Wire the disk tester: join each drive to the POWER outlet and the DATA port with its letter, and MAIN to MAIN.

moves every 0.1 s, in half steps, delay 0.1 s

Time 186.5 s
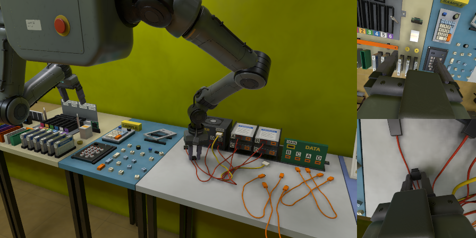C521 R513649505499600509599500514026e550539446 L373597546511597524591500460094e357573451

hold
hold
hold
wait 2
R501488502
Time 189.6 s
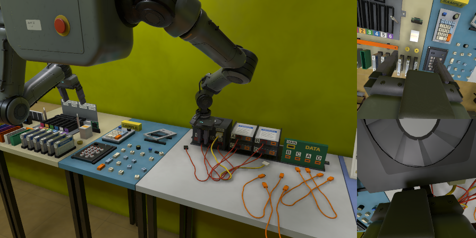C521 R525641530504600508592500460020e544539461 L373597546511597524591500460094e357573451

R517490541508502498500
R521488550511500496500
R521484550
R521484550513502495500
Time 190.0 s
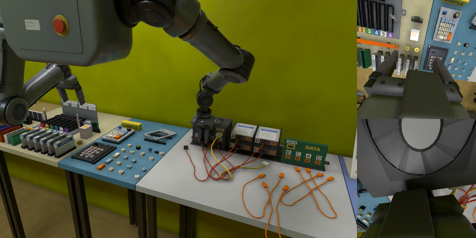C521 R526641532503600507592500461021e542538464 L372598544510597523591500460094e357573451

R519486542
R507492517508502498500
R498500492502502499500e510500485
R495502487e511498487
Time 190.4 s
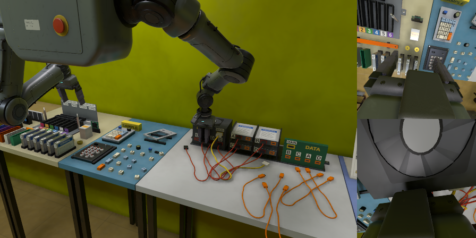C521 R526641532503600508592500460020e543539463 L372597545510597523591500460094e357573451

hold
R494502490498500501500
hold
hold
R497500495
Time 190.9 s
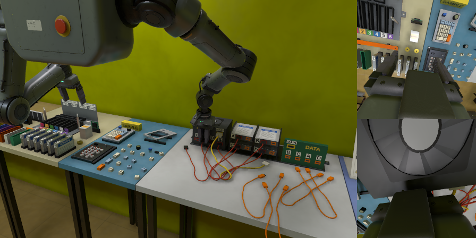C521 R526641532504599510591500459020e544538462 L373597546511597524591500460094e357574451

R499500498497498502510
R500500500498500501503
hold
hold
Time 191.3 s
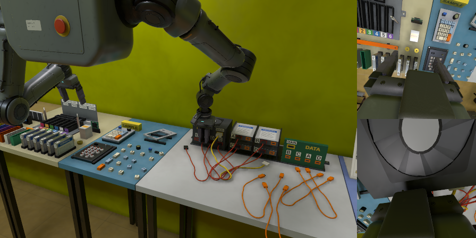C521 R526641532504600509591500459024e543538463 L373597546511597524591500460094e357573451

hold
R498500497
R498500492
R499500494
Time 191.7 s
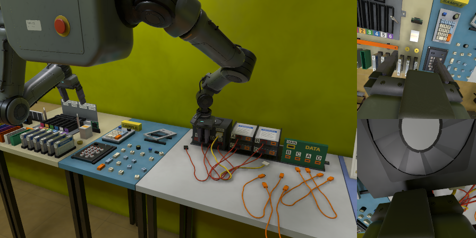C521 R526641532504600508591500459023e543538463 L373597546511597524591500460094e357574451

hold
hold
R500500500500500500477
hold
hold
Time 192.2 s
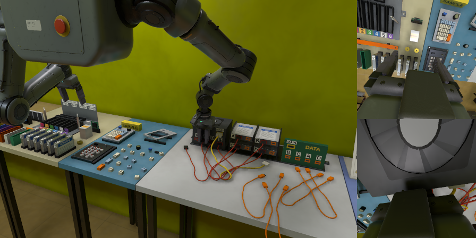C521 R525641531504600508591500459023e543538462 L373597546511597524591500460094e357574451

R500500500
hold
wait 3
R504498507
R506496515502500499500
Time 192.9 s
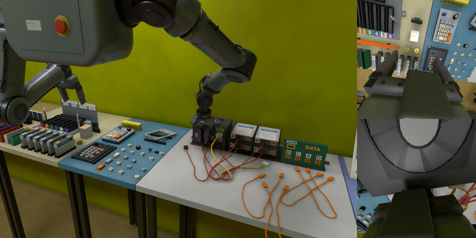C521 R525641531503600508591500459020e543538462 L373597546511597524591500460094e357574451

R512492525505500497500
R516488537507500496500
R520486544510502497500
R521484550513502495500
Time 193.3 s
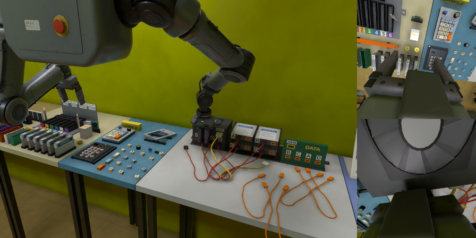C521 R526641531503600507592500460020e543538464 L372598544510597523591500460094e357574451

R522484547
R517486538511502496500
R508492518508502498500
R498500497502500499500
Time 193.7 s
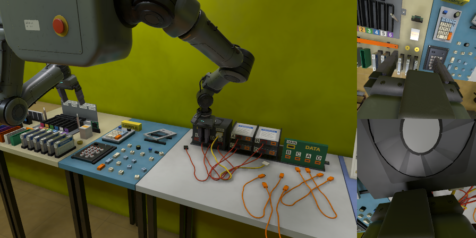C521 R526641532503600508592500460020e542538464 L372598544510597523591500460094e357574451

R496500493
R496500493
hold
R496500493
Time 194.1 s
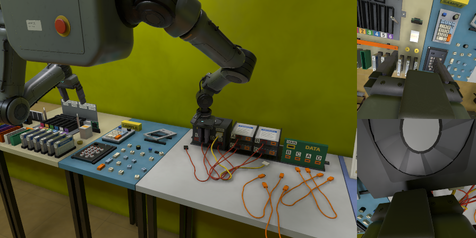C521 R526641532504600509592500460020e543539463 L373597546511597524591500460094e357574451

R497500495
R502498508
R508494518
R505498513
R502500503503500498510
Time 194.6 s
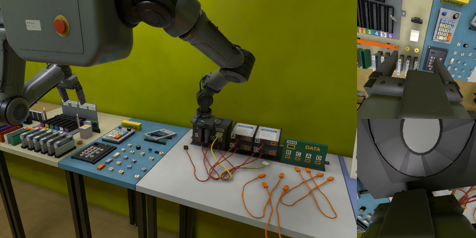C521 R526641532503600507592500460020e542538464 L372597545510597523591500460094e357573451

R500502500503502498509
hold
R501500502501500502500
R498498501
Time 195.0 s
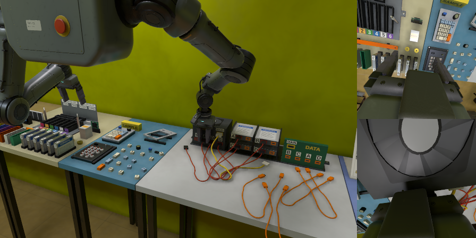C521 R526641532504600508591500459030e543539463 L373597545511597524591500460094e357574451

R497488499
R495480496502498499500
R490482494502492499500
R478486494500486500500
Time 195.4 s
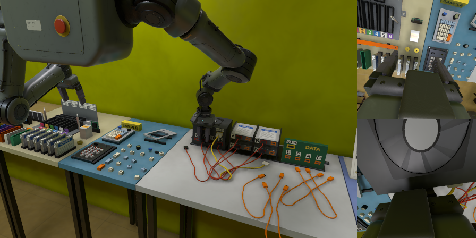C521 R525638532503600509592501461029e544538462 L373597546511597524591500460094e357574451

R466492496502480499500e502494503
R457500497503472498500e500496504
R450502496503468498500
R447502496503466501500
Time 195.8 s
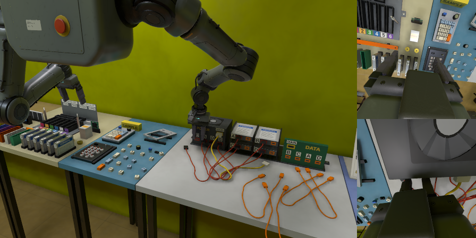C521 R517637531503599511598500478029e544537462 L373597546511597524591500460094e357574451

R450500496503468501500
R455500498503472501500
R467502498502480499500
R481502499502488499500
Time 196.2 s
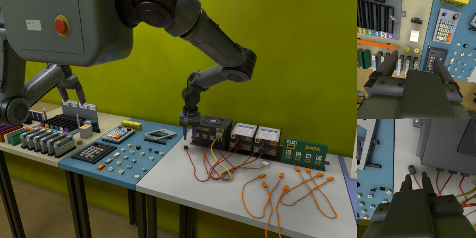C521 R506637530500599513600500501029e543538463 L373597546511597524591500460094e357574451

hold
hold
hold
hold
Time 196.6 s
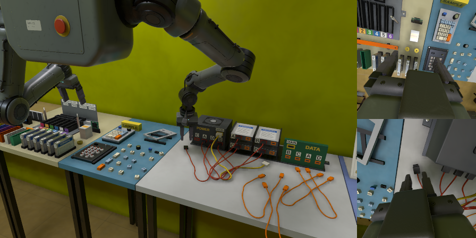C521 R505637530499599514600500504029e543538463 L373597546511597524591500460094e357574451

hold
R500512500
R500526500
R499542498
R499552498
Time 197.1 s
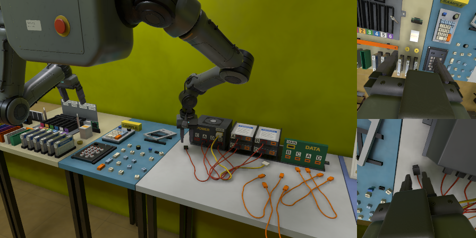C521 R505643530499599514600500504029e541540464 L373597546511597524591500460094e357574451

R499544498
R500528500
R501512502
hold
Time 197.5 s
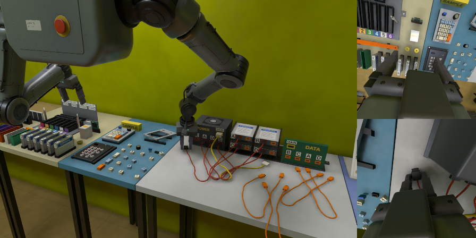C521 R505649530499599514600500504029e538543464 L373597546510597524591500460094e357574451

R500500500
R500500500500500500471
hold
hold
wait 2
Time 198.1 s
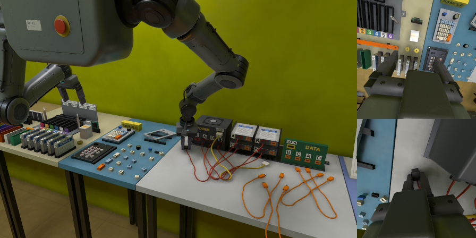C521 R505650530499599514600500504021e538543464 L373597546511597524591500460094e357574451

hold
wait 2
R500486500500502500500
R503470501500504500500e512484500
R510456501500510500500e518478499
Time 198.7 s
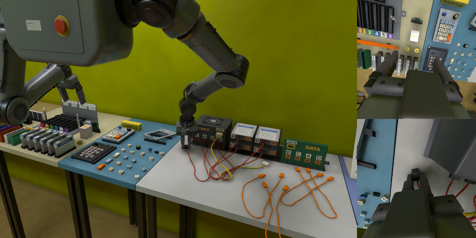C521 R505647530499599514600500503020e539543464 L373597546511597524591500460094e357574451

R514450501500518500500
R514460501500524500500
R514476501500526500500
R517490502500530500500
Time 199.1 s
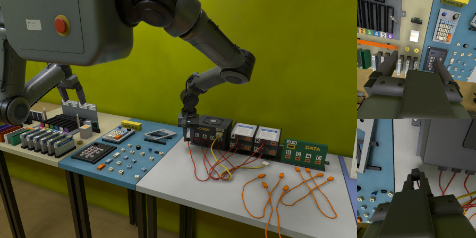C521 R508638530502599514599500489020e542539462 L373597546511597524591500460094e357573451

R519498501498534501500
R516502500500532500500
R513502502500526500500
R514512501500516500500
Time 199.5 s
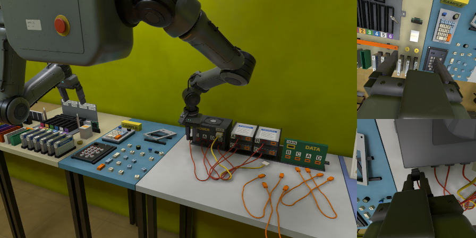C521 R512638531505599513593500463020e542540461 L373597546511597524591500460094e357573451

R515522503500508500500
R515522505
R511514512
hold
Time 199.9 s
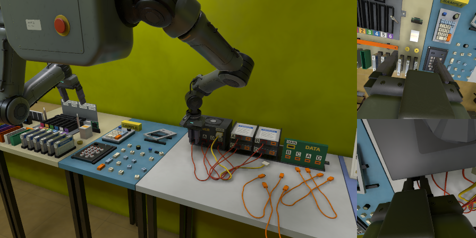C521 R515642532505599513592500460020e541542461 L373597546511597524591500460094e357573451

R502500503
hold
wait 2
R503500505
R504500511
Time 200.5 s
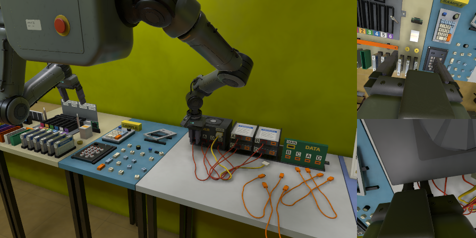C521 R515642532505599513592500460020e541542462 L373597546511597524591500460094e357573451

R505498518502500499500
R510496522503500498500
R513492532505500497500
R518488540507502496500
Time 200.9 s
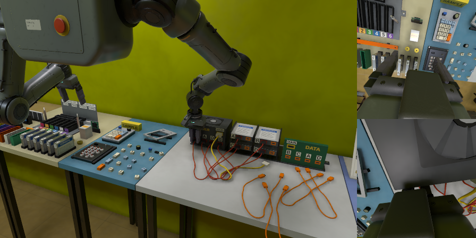C521 R516642534506599513592500460020e540541464 L372597545510597523591500460094e357573451

R520486546510502497500e500488516
R521484550
R522484552
R521484545
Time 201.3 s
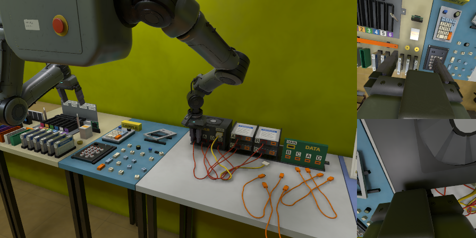C521 R517642535505599512592500461020e539540467 L372598544510597523591500460094e357573451

R510492522510502497500
R499500498504502500500
R497502495
R497502495
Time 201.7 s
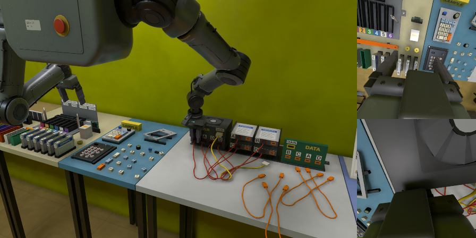C521 R517642535505599513592500460020e540541464 L373597546511597524591500460094e357573451

hold
hold
R503496510
R509494520
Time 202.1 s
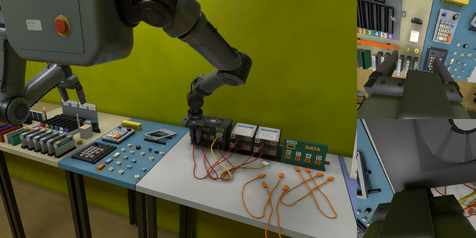C521 R517642535506599514592500460020e540541464 L373597546511597524591500460094e357573451

R505496513
R502498503503502498510
R501500502502502499509
hold
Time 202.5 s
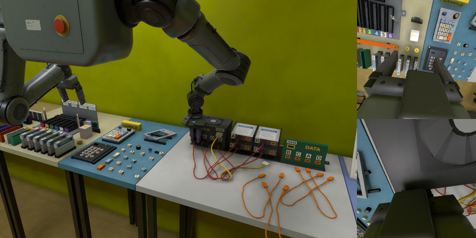C521 R517642535505599513592500460020e540541465 L373597545511597524591500460094e357573451

hold
hold
hold
R499498498
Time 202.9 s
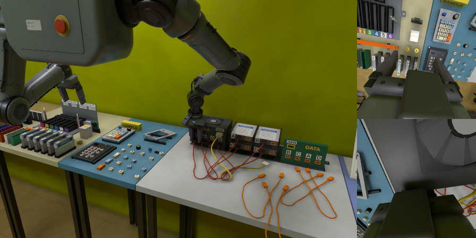C521 R517642536505599513592500460029e540541465 L373597546511597524591500460094e357573451

R498488497
R498476492
R494454485
R492438477
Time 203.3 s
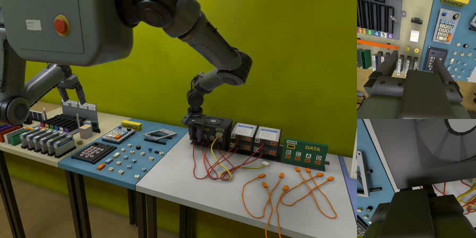C521 R516638534506599513591500460029e542539463 L373597546511597524591500460094e357573451

R497436470e533474477
R506444462500500500500e534472471
R521460449502500499500
R536476438502500499540
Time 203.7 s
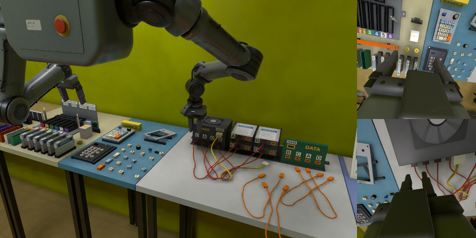C521 R516626528506599513591500460029e548535458 L373597546511597524591500460094e357573451

R546484428502500499540
R553486424503500498540
R557488422503500498540
R556488420503500498540
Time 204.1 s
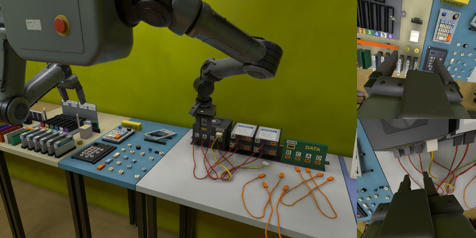C521 R527621511507598516591500459050e559528436 L373597546511597524591500460094e357573451

R557488422504500500536
R557488422504500500500
R558486421503498498500
R555486423503500498500
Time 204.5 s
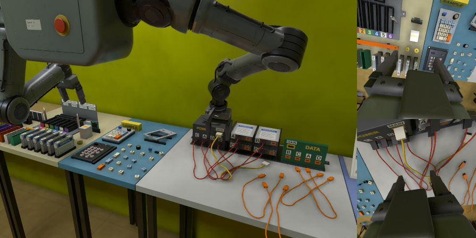C521 R538618495508598519591500459069e563520420 L373597546511597524591500460094e357573451

R551488427503500498500
R544490436503500498500
R533492456
R519496473
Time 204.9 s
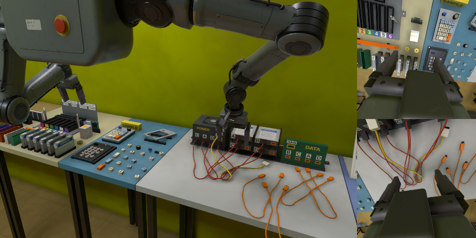C521 R550615479510597521592500460094e564507404 L373597546511597524591500460094e357573451

R507498489
R502500496
hold
hold
hold
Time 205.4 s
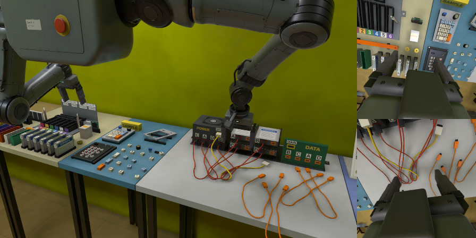C521 R552615475510597522591500460094e563504401 L373597546511597524591500460094e357573451

B500492500
B500478500
R507498496502500499500 B500463500
B500452500
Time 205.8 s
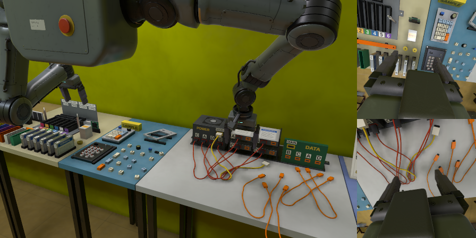C521 R557615473510597522591500460094e567504399 L378597543510597524591500459094e361573449

B500446500
B500444500
B500448500
B500456500
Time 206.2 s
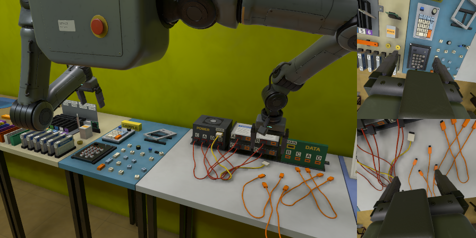C521 R580615463510597522591500460094e588503390 L401597533511597524591500460094e382573440

B500467500
B500482500
hold
hold
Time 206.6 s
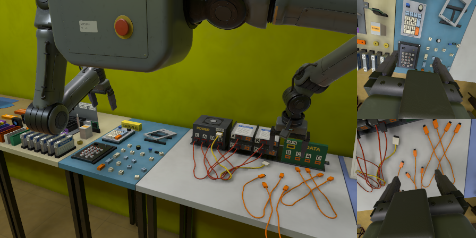C521 R592614458510597522591500460094e602503383 L412597528511597524591500460094e396573434

hold
hold
hold
hold
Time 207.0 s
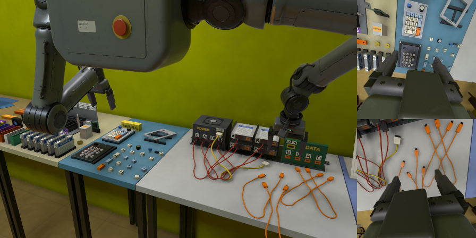C521 R591615458510597522591500460094e602503384 L411597529511597524591500460094e395573434

hold
hold
hold
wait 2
R507506505500498500460
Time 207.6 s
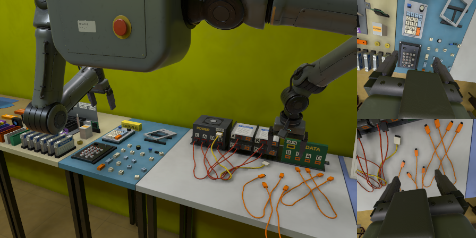C521 R591615458510597522591500460094e602503384 L411597529511597524591500460094e396573434

R517512513498496501460
R530524529497492502460
R544534542496488500500
R554542547494486501500
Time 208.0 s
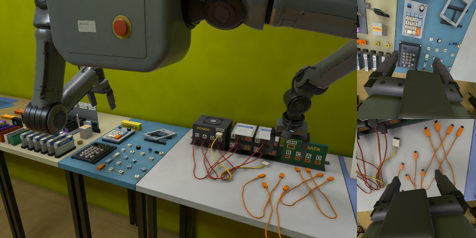C521 R595618462508597521593500463094e602507387 L411597529511597524591500460094e396573434

R562546552494486501460
R565548553494484501460
R562546552494484501467
R557542548494486501500
